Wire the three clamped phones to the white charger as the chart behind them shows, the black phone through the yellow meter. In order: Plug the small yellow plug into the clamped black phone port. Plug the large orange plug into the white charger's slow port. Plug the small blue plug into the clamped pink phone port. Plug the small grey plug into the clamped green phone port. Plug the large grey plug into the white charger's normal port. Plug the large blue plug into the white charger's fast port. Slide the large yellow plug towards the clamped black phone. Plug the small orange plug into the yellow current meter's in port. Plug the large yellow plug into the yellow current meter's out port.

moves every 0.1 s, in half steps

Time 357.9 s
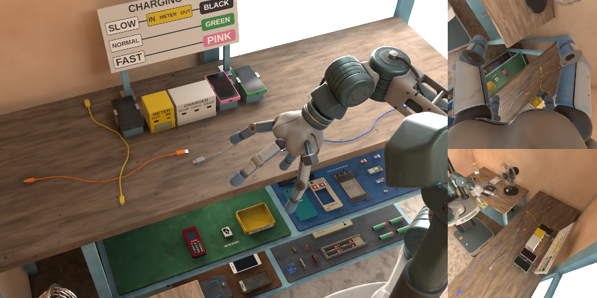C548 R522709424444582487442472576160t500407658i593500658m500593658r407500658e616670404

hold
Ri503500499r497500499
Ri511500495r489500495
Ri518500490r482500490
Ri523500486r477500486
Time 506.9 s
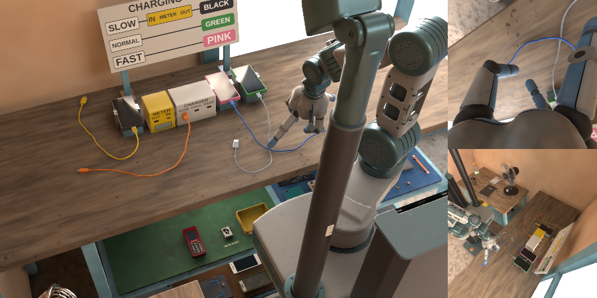C548 R555765515494597525432478570026t500478657i624500639m500523658r376500638e598656459

R394484460500460496500e469504508
R396486460488460492500e448502527
R394490460480460488500e432494546
R392492461476460488500
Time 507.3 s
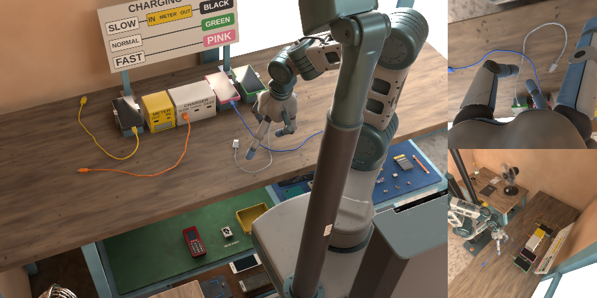C548 R533762507495599515414488550026t500478657i624500639m500523658r376500638e589656465

R400494460476460488500
R407498472479464491500
R424508483482472492500
R455518496
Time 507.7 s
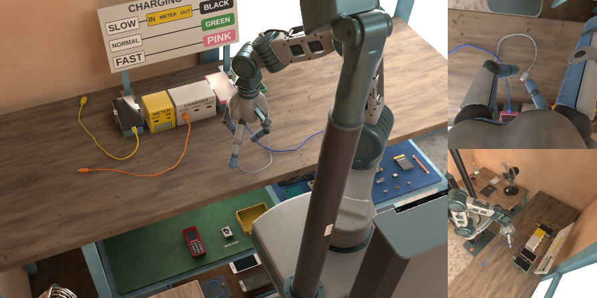C548 R516762501500600500404500529026t500478657i624500638m500523658r376500638e572658473

R478526509496494500500
R491520510
hold
hold
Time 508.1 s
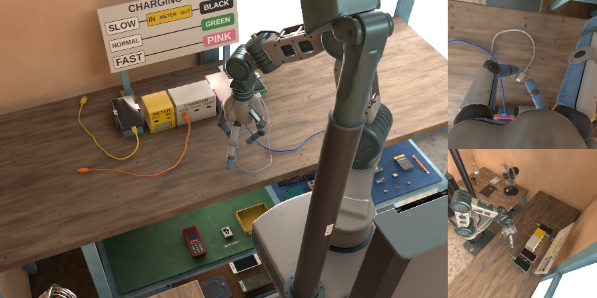C548 R514766502500600499404500528026t500478657i624500638m500523658r376500638e566659476

hold
Re516518492
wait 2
R497512508
R493524516502502499500
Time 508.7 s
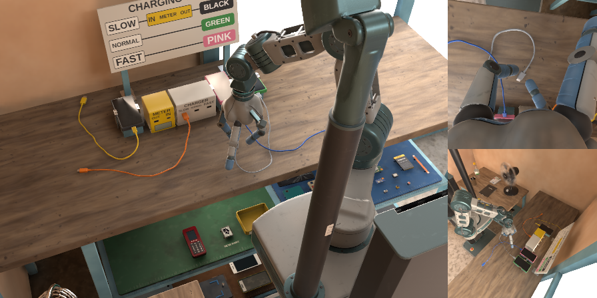C548 R514766502500600499404500528026t500478657i624500638m500523658r376500638e566659476

R489534522
R487536522
R489536522
R490534519
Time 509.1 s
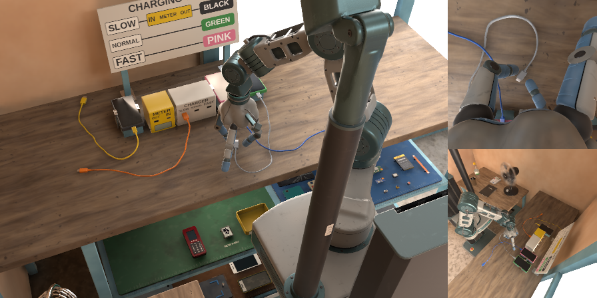C548 R511774507501600500404501529026t500478657i624500638m500523658r376500638e559662480

R494528513
R496522506
hold
R500504500
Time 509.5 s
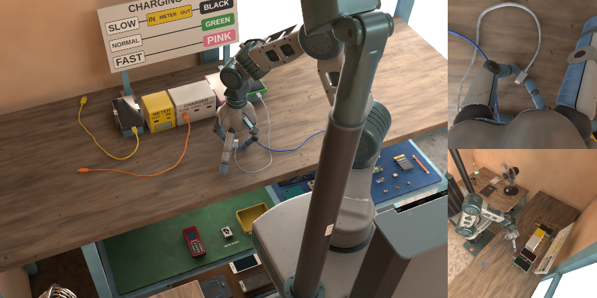C548 R510778509500600500404500529026t500478657i624500638m500522657r376500638e556664483

hold
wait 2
Rt500505500m500495500
hold
Rt500505500
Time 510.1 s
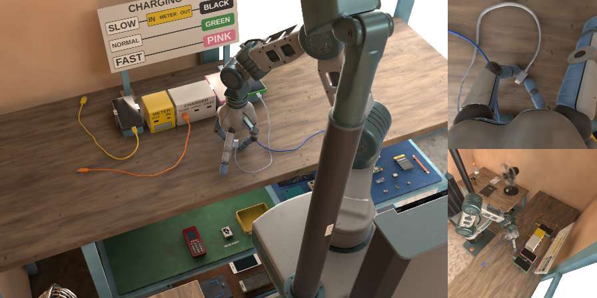C548 R511778509500600500404500529018t500482657i624500638m500519657r376500638e556664482

Rt500505500m500495500
Rt500505500m500495500
Rt500505500m500495500
Rt500502499m500497499r501500501
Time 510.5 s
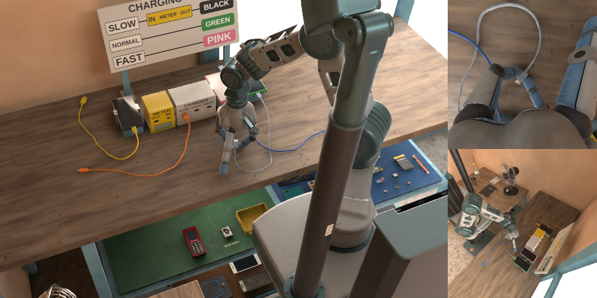C548 R511778509500600500404500529012t500485658i624500638m500516658r376500638e556664482

Ri498500502m500497498r502500502
Rr503500502
Ri497500502r503500502
Ri498500502r503500502
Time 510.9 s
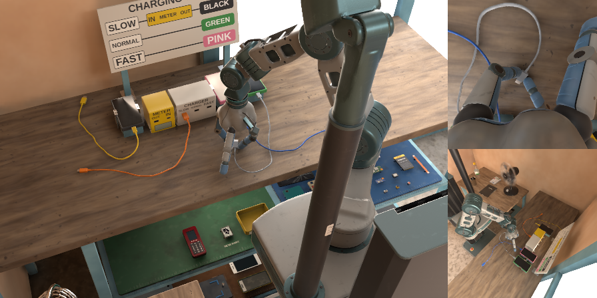C548 R511778509500600500404500529013t500485658i621500641m500517658r379500641e556664482

Rt500501499i498500502r504500503
Ri496500503r502500502
R500500500t500502499i498500502r502500502
R500484500i498500501m500496498r503500503
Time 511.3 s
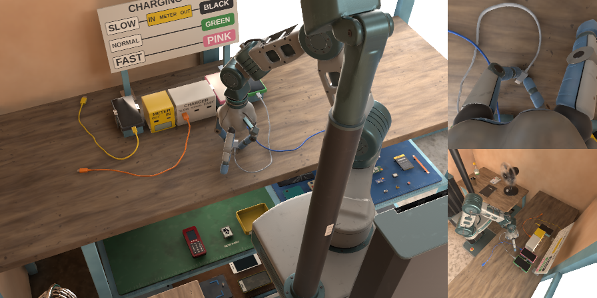C548 R511778509500600500404500529013t500485657i618500643m500516657r382500643e556664482

R500468500503496501500t500503499i497500503r505500504
R499456503508482499500m500495498
R498456507512466497500i496500503
R494460511514456499500t500502499i499500500r502500501
